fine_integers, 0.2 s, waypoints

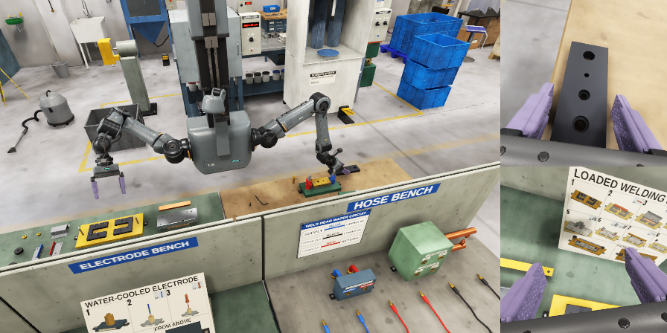R 301 -520 1234, 59 -1 -81, 34 -90 26, 94. L 29 779 873, 0 79 -61, 100 -1 0, 70. Base. Camera 1314 -128 2072, -77 17 -62, 24 97 -3
30101,-52036,123361,27841,6295,9068,9400,2896,77920,87329,-16819,-16715,-8210,6995,0,0,0

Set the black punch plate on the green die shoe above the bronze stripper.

30087,-52015,123357,27844,6289,9065,9400,2896,77920,89729,-17654,-17690,-7135,7995,-43,-45,1
